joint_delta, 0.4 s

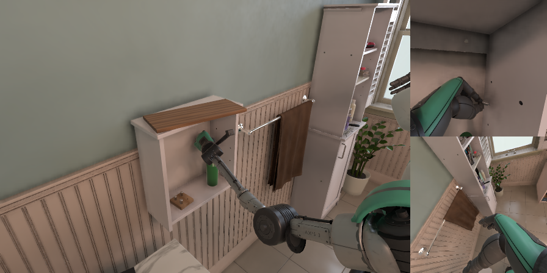R joints 88 142 -41 128 111 -78 105, 245 -474 434, 74 35 -57, 11 -91 -41, 96, tips 15 -12 123, 21 106 124, 4 106 125, -13 107 122, -28 104 102. L joints 58 1 -20 50 56 -33 4, 748 -2 182, 32 -73 -61, -90 -3 -43, 0, tips 15 -45 124, 16 -57 127, 6 -44 70, -10 -40 63, -22 -40 57. Torso joints 325. Camera 48 684 704, 66 -61 -45, -68 -73 -2

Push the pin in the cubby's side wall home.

R507502484490498503484500 L502482488492497499501500t502490497i504521493m500500495r500499496l501499497
